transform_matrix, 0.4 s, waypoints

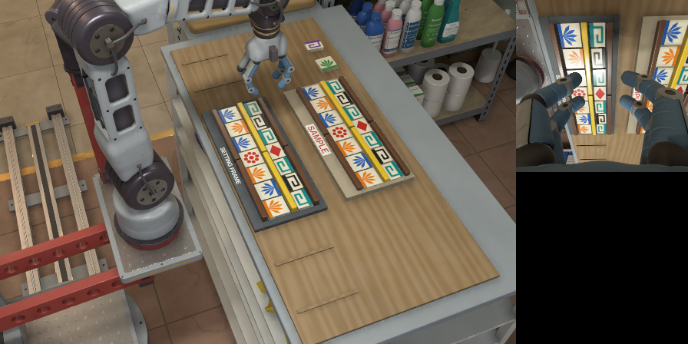R 664 81 173, 0 0 -100, 100 0 0, 49, tips 18 -33 146, 18 33 147, -18 33 147, -18 -33 147. Base. Camera 245 -946 1165, 23 60 -77, 93 -36 0
matrix: 0.002 1.000 0.001 0.664 1.000 -0.002 0.004 0.081 0.004 0.001 -1.000 0.173; gripper: 0.049; thumb: 0.018 -0.033 0.146; index: 0.018 0.033 0.147; middle: -0.018 0.033 0.147; ring: -0.018 -0.033 0.147
base: 0.000 0.000 0.000

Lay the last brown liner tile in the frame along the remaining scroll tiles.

done
